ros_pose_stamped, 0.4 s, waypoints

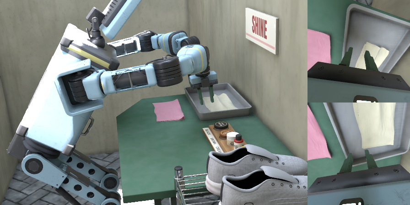R 589 -111 74, 11 1 -99, 99 -1 11, 36. L 594 111 74, 10 0 -99, 99 -1 10, 36. Base. Camera 182 -1828 694, 9 94 -33, 99 -13 -8
right_pose: {position: {x: 0.5886, y: -0.1112, z: 0.0741}, orientation: {x: 0.710, y: 0.702, z: 0.041, w: 0.037}}
right_gripper: {position: 0.0364}
left_pose: {position: {x: 0.5942, y: 0.1107, z: 0.0744}, orientation: {x: 0.709, y: 0.703, z: 0.036, w: 0.037}}
left_gripper: {position: 0.0364}
base: {forward: 0.0000, left: 0.0000, turn_left: 0.000}

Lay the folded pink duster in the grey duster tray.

right_pose: {position: {x: 0.4791, y: -0.1014, z: 0.0724}, orientation: {x: 0.714, y: 0.700, z: 0.008, w: 0.002}}
left_pose: {position: {x: 0.4852, y: 0.1191, z: 0.0726}, orientation: {x: 0.713, y: 0.701, z: -0.002, w: -0.002}}
